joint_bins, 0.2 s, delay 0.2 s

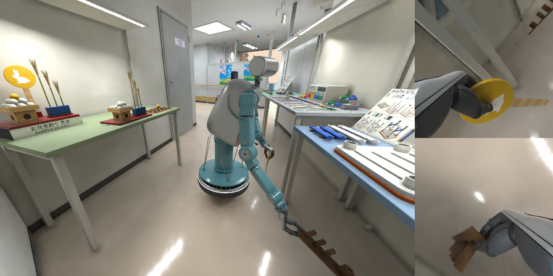R joints 28 11 21 45 -145 19 -44, 528 -461 258, 93 -15 -33, -34 -7 -94, 7, tips 15 37 124, 21 59 124, 4 59 125. L joints 30 50 -76 108 -31 -49 92, 383 191 346, 4 -5 -100, -98 18 -5, 3, tips 16 -37 124, 21 -55 125, 5 -55 126. Torso joints 18. Base. Camera 245 -1156 1036, -30 88 -37, 95 32 -1

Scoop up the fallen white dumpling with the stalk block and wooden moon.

128 128 128 129 127 128 128 0 128 128 128 128 128 128 128 128 128 128 128 128 128 128 128 128 0 128 128 128 128 128 128 128 128 128 128 132 124 134
